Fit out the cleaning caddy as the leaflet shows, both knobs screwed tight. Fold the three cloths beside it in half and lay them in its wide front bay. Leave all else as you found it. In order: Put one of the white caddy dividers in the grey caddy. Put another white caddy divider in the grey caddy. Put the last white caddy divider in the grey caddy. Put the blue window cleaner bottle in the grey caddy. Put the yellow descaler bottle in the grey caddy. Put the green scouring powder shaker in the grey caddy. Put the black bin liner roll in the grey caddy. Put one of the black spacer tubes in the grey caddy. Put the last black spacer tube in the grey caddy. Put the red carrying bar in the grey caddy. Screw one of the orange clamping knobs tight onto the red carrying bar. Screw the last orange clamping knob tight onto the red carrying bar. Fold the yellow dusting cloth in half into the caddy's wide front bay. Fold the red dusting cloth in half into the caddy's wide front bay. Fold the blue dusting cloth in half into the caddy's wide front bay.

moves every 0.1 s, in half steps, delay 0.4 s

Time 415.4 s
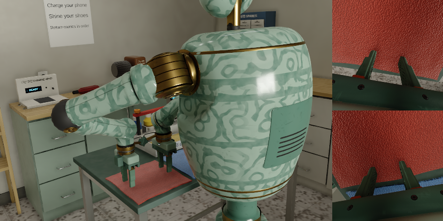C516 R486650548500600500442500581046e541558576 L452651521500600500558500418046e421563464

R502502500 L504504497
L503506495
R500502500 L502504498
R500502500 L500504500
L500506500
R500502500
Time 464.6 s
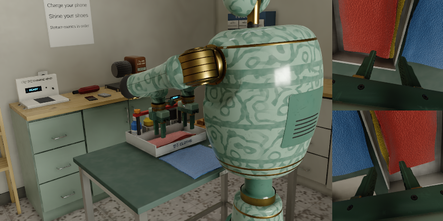C516 R516630624500600500443500582046e584549622 L481631598500600500556500417046e460558532

R490462469500514498500 L482464489498516500500
R495470462498522498500 L482470493500522500500
R496474458498530500500 L482476493500528500500
R497478452500534500500 L483478495500532500500
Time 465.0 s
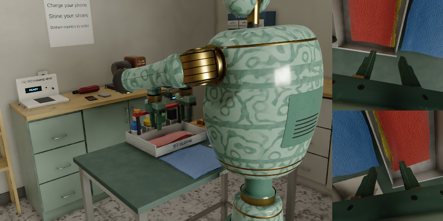C516 R513620620499600500446499584046e582543623 L477621595500600501554501416046e455551528

R499480449500534498500 L485480497500534500500
R500482447500534498500 L486484499498534500500
R503486449500534500500 L490486500498534500500
R506490454500534500500 L497488505500534500500
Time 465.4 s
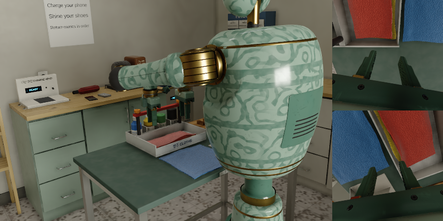C516 R511614612499600500462500593046e580537622 L473615594500600500538500408046e452548525

R506492458498534500500 L501492508500534500500
R507496462498532500500 L508498509500534500500
R510500466500532498500 L510500510500534500500
R512502467500534498500 L515502514500534500500
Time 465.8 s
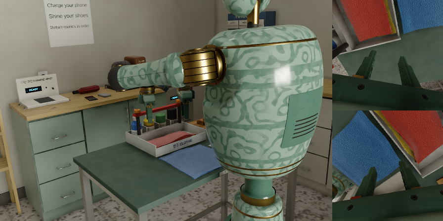C516 R511610601500600500486500599046e577532621 L471611594500600500514500401046e451548525

R512504467500534500500 L519504517500534502500
R513506469500534500500 L521506516500532502500
R511508471500534500500 L522506518500534500500
R511510473500534498500 L524508518500534500500
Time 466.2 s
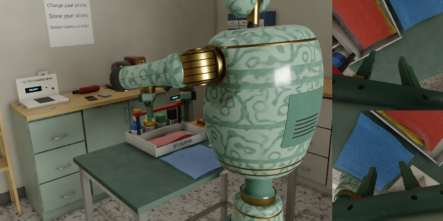C516 R513610593500600500511500599046e575528619 L472611596501600500488500401046e453549526

R511512473498534500500 L528510519500534500500
R512512475500534500500 L533514522500534500500
R510514480500532500500 L537514524502532500500
R509516482500532500500 L541516525502532500500
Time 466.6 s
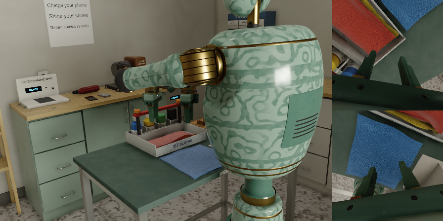C516 R515612587500600500535500593046e573526618 L476612600500600500464500407046e456551530

R509516484500534500500 L541518523500534500500
R509516484500534500500 L539518523500532500500
R510516486500530500500 L535516522500530502500
R508514488500524500500 L530514519500526502500
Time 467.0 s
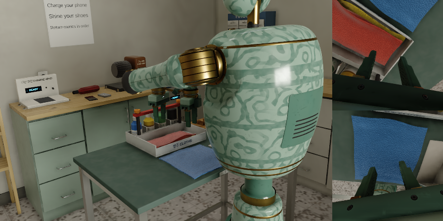C516 R517615582500600500557500582046e571525616 L484615605500600500442500418046e462554535

R506512491498520500500 L525512514502522500500
R505508493498516500500 L518508511502514500500
R503506495500512498500e493492493 L514506508500510500500
R501502496 L509502504500506500500
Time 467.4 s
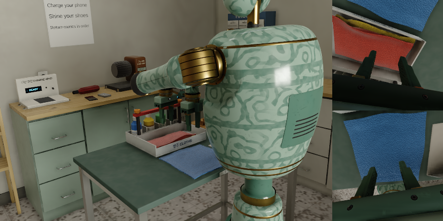C516 R519618579500600500575500566046e569525615 L491619609500600499425499434046e469557540

hold
hold
hold
B499500500
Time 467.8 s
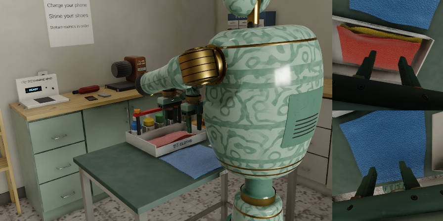C516 R519620578500600500581500558046e568525614 L495621612500600499419500442046e473558543

B491500500
B476500500
B461499499
B452499499
B453500499
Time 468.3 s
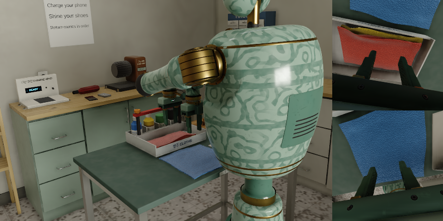C516 R519620578500600500581500558046e567524613 L495621612500600500418500442046e473558543

B460500499
R496502503500500500500 B475500500
R497502505
hold
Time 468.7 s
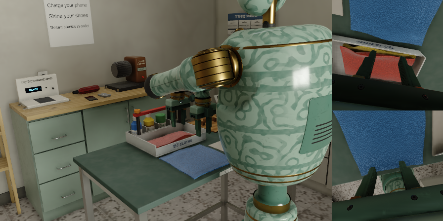C516 R530620564500600500581500558046e576524602 L506621598500600500418500442046e482558532

hold
hold
hold
R502512498 L502512500
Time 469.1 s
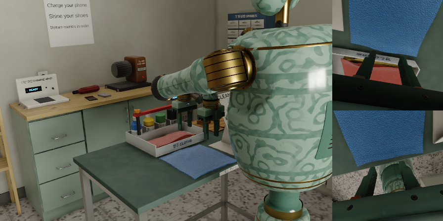C516 R535620557500600500581500558046e582524593 L511621591500600500418500442046e489558522

R498528500 L500528502
R498542500 L500542502
R498546500 L500546502
R500550500 L500550502
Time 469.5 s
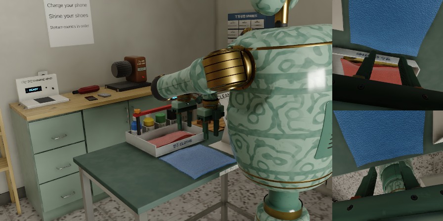C516 R535620557500600500581500558046e582524593 L511621591500600500418500442046e489558522

R500554500 L502552502
R498554500 L502552502
R498552498 L500552502
R500548498e502548498 L500548500
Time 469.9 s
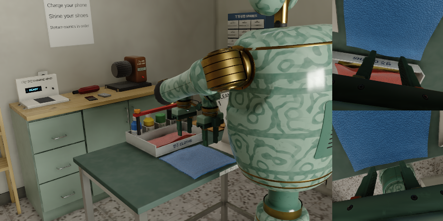C516 R534629557500600500581500558046e581530592 L511630592500600500418500442046e491562523

R500544498e508556500 L502546500
R500538500e510548500 L500538500
R500530502e504530497 L500530500
R500522500 L500520500
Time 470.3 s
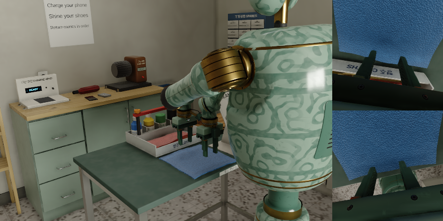C516 R534641557500600500581500558046e579539591 L511642592500600500418500442046e497567523

R500514498 L500514500
hold
R502502500
hold
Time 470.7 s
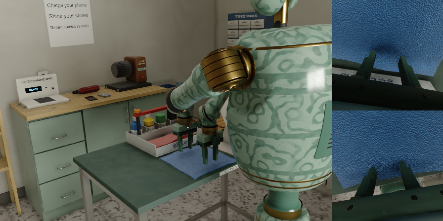C516 R534649557500600500581500558046e580549591 L511649592500600500418500442046e502571524

hold
hold
R500500500 L502502500
R500502500 L502506500
R500504500 L502506498
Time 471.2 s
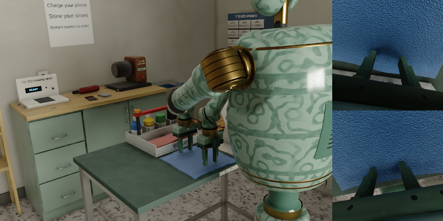C516 R534650557500600500581500558046e580550590 L511651592500600500418500442046e503571524

R500504500 L500506498
R500504498 L500506500
R500504498 L500506500
R502504500 L500506500
R502504500 L502506500
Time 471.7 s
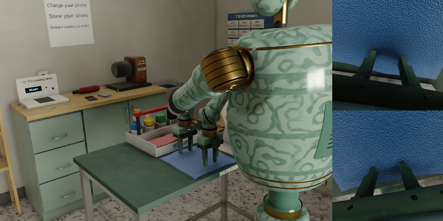C516 R534651557500600500581500558046e580551590 L511652592500600500418500442046e504572524

R500504500 L502506500
R500504500
R500504500
R500504500
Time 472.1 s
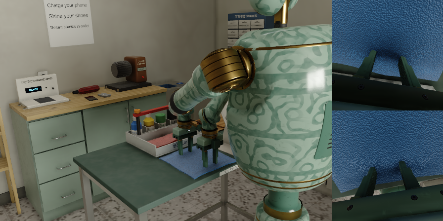C516 R534652557500600500581500558046e580552590 L511653592500600500418500442046e505572525

hold
R500504500500500500494 L500504498500500500494
hold
L500506498
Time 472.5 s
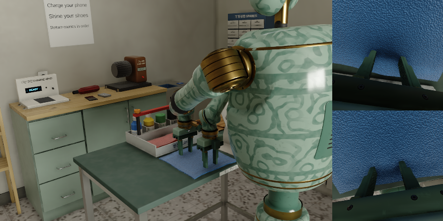C516 R534652557500600500581500558046e580552590 L511653592500600500418500442046e506572525

hold
R500504500500500500495 L500504498500500500495
hold
R500504500500500500495 L500506498500500500495
hold
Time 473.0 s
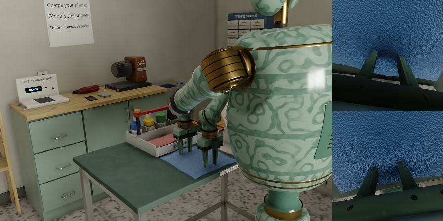C516 R534652557500600500581500558041e580552590 L511653592500600500418500442041e505572525

R502504500500500500495 L500506498500500500494
hold
R502506500500500500495 L500504498498500500495
hold
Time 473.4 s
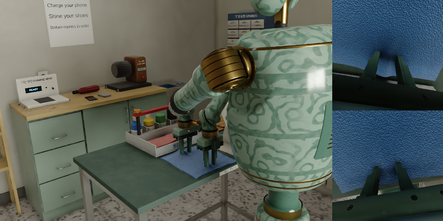C516 R534652557500600500581500558032e580552590 L511653592500600501418500442032e505572525

R500504500500500500494 L500506500500500500495
hold
R500504500500500500495 L500506498500500500494
hold
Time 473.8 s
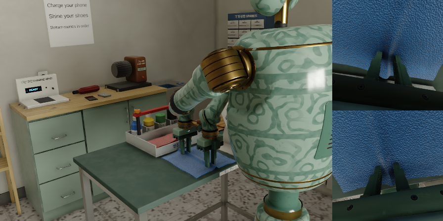C516 R534653557500600500581500558024e580552590 L511653592500600500418500442023e505572525

R502504500500500500495 L500504498500500500495
hold
R502506500500500498495 L500506498500498500495
R502504500500500498495 L500506498500498500495
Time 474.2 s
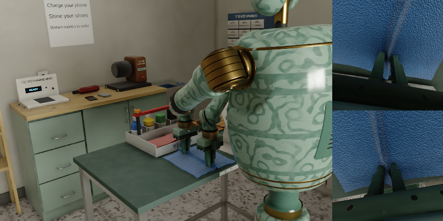C516 R534652557499600500581500558015e580552590 L511653592500600500418500442014e506572525

hold
hold
hold
R502506500500500500490 L500506498500500500490
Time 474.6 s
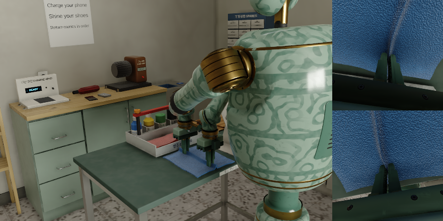C516 R534653557500600500581500558005e580552590 L511653592500600501418500442005e505572525

hold
R502504500
hold
hold
hold
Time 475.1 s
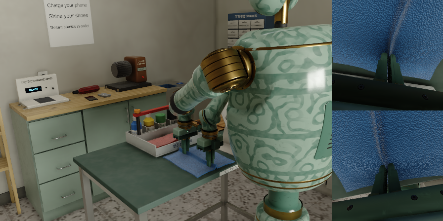C516 R534653557500600500581500558004e580552589 L511653592500600501419500442004e505572525

hold
R502492500 L498490498
R502476500 L500476498498500500500
R500460500 L500460500
R500450500 L500450500
R500448500 L500448500
R500448498 L500448498
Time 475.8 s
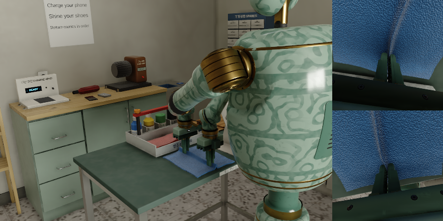C516 R534651557500600500581500558004e580552590 L511652592500600501418500442004e504572524

R500450498 L500448500
R502450500 L500448500
R502448500 L502450500
R500448500 L502448500
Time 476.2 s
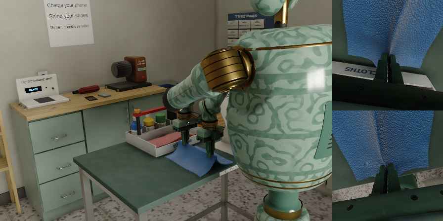C516 R534641557500600500581500558004e581545592 L511642592500600500418500442004e498569523

R500450500 L500448498
R500450502 L493448497
R499452504500494498500 L489452494498494500500e480468500
R498452509500486498500 L482454493498486500500
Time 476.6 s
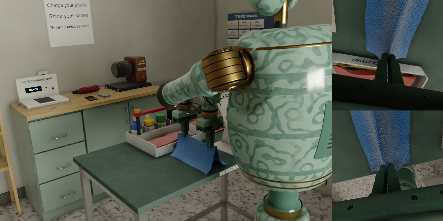C516 R534630557500600500581500558004e582536593 L511631592500600500418500442004e494565523

R496458511500480500500 L476458490500480500500
R496462513500478500500 L471460487500478500500
R495464515500476500500 L467464486500476500500
R495468517500474500500 L466468484500474500500
